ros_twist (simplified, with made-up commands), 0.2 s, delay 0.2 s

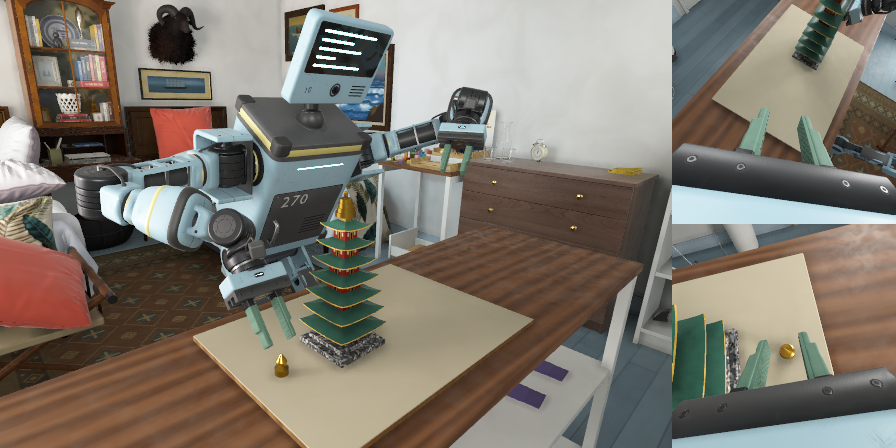R 577 -426 84, 67 1 -74, 3 -100 2, 37. L 533 122 314, 23 -63 -74, -94 -35 0, 37. Base. Camera 1113 -774 477, -72 64 -29, 66 75 2

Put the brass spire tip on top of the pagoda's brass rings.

right_twist: {linear: {x: 0.011, y: 0.004, z: -0.100}, angular: {x: 0.00, y: 0.00, z: 0.00}}
right_gripper: {position: 0.037}
left_twist: {linear: {x: 0.000, y: 0.000, z: 0.000}, angular: {x: 0.00, y: 0.00, z: 0.00}}
left_gripper: {position: 0.037}
cmd_vel: {linear: {x: 0.000, y: 0.000}, angular: {z: 0.00}}
